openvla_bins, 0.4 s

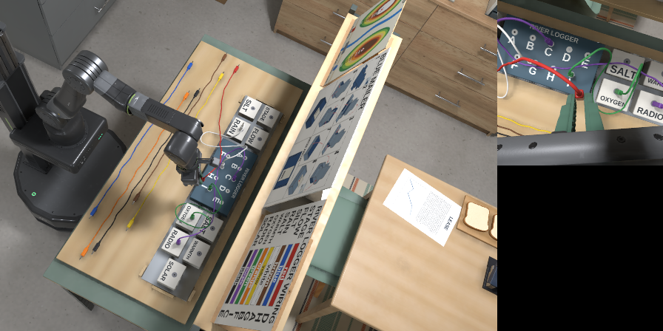R -162 43 1577, 15 40 90, -4 91 -40, 11. Base. Camera 1667, 16 -40 -90

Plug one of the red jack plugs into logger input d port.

171 127 159 109 191 163 0 128 128 128
